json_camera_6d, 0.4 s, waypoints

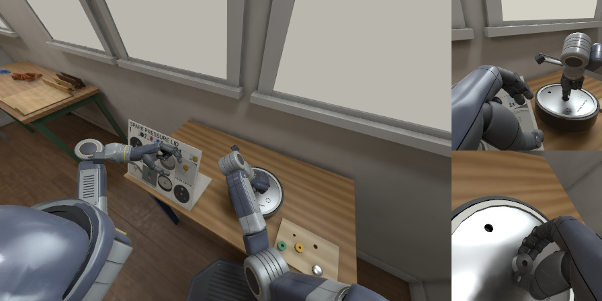R 130 162 660, 0 67 74, 99 -7 7, 20, tips 14 31 123, 23 67 125, 6 66 124, -10 43 56, -22 41 51. L -189 56 538, 68 65 34, -63 75 -17, 45, tips 15 -17 124, 24 -77 125, 6 -77 125, -10 -40 66, -22 -39 60. Base. Camera 1557, 0 -67 -74
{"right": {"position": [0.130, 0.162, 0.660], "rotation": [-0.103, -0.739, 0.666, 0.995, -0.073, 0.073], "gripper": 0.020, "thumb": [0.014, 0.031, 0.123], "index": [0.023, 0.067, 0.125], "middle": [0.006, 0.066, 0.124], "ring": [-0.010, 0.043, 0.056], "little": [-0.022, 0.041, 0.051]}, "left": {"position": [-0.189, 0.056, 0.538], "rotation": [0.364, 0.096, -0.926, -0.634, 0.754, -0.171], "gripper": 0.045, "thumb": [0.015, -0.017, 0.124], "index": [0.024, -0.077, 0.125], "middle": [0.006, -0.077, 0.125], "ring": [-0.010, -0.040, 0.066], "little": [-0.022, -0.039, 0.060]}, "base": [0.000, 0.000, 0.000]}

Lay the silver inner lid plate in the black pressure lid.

{"right": {"position": [0.130, 0.178, 0.677], "rotation": [-0.103, -0.739, 0.666, 0.995, -0.073, 0.072], "gripper": 0.006, "thumb": [0.018, 0.058, 0.113], "index": [0.021, 0.051, 0.120], "middle": [0.006, 0.054, 0.119], "ring": [-0.010, 0.043, 0.056], "little": [-0.021, 0.041, 0.051]}, "left": {"position": [-0.189, 0.056, 0.537], "rotation": [0.365, 0.097, -0.926, -0.634, 0.754, -0.171], "gripper": 0.045, "thumb": [0.015, -0.016, 0.124], "index": [0.023, -0.077, 0.125], "middle": [0.006, -0.077, 0.125], "ring": [-0.010, -0.040, 0.067], "little": [-0.021, -0.039, 0.059]}, "base": [0.000, 0.000, 0.000]}
